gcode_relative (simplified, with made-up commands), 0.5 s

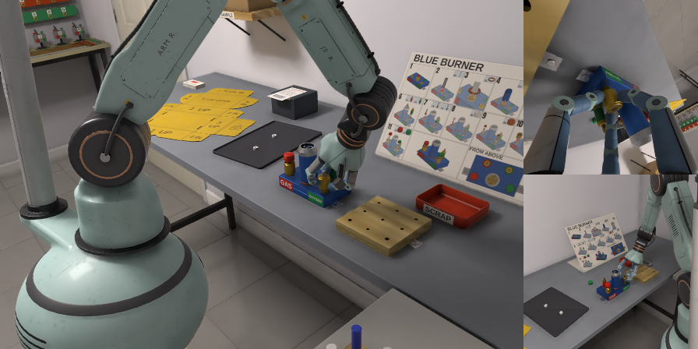R 358 -164 920, 16 52 -84, -5 85 52, 24, tips 0 -19 146, 18 9 146, -18 11 147. Base. Camera -367 -664 1404, 64 61 -46, 65 -75 -9

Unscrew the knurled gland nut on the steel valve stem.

G91 G1 X-0.6 Y-1.8 Z-0.3 A1.3 B5.9 C-8.9 S39.4
M100 (thumb) 0.0 -15.2 2.4
M100 (index) 13.0 8.1 2.3
M100 (middle) -17.9 10.4 3.9
